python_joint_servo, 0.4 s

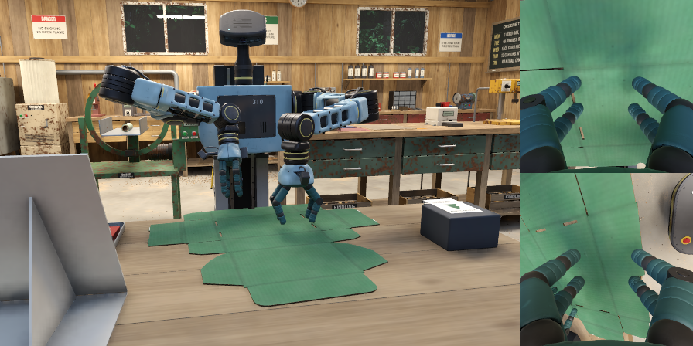R joints 109 34 -110 142 -110 79 120, 347 -77 67, 39 1 -92, -91 18 -39, 57, tips 19 -37 132, 19 36 131, -19 36 131, -19 -36 131. L joints 92 21 -98 80 -87 83 -31, 519 64 36, 0 0 -100, 0 -100 0, 56, tips 19 36 131, 19 -36 131, -19 -37 132, -19 36 131. Torso joints 603. Base. Camera 1435 -177 334, -97 16 -20, 17 99 -1
right.servo_j([1.905, 0.590, -1.917, 2.470, -1.919, 1.376, 2.103])
right.gripper.move(0.057)
right.move_thumb(0.019, -0.037, 0.132)
right.move_index(0.019, 0.036, 0.131)
right.move_middle(-0.019, 0.036, 0.131)
right.move_ring(-0.019, -0.036, 0.131)
left.servo_j([1.603, 0.363, -1.719, 1.399, -1.523, 1.440, -0.543])
left.gripper.move(0.056)
left.move_thumb(0.019, 0.036, 0.131)
left.move_index(0.019, -0.036, 0.131)
left.move_middle(-0.019, -0.037, 0.132)
left.move_ring(-0.019, 0.036, 0.131)
torso.move(0.603)
base.move(0.000, 0.000, 0.000)

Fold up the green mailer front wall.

right.servo_j([1.848, 0.396, -1.953, 2.428, -1.999, 1.398, 2.097])
right.move_thumb(0.019, -0.037, 0.131)
left.servo_j([1.603, 0.364, -1.719, 1.400, -1.523, 1.440, -0.543])
left.gripper.move(0.057)
left.move_thumb(0.019, 0.037, 0.131)
left.move_middle(-0.019, -0.036, 0.131)
